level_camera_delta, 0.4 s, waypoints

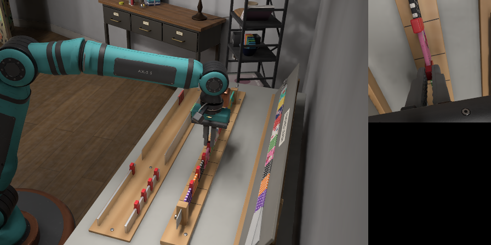R 97 712 1027, 0 100 0, -96 0 30, 9. Camera 799, 1 53 85, 100 -2 0

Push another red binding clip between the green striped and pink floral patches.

R501504500500500500521
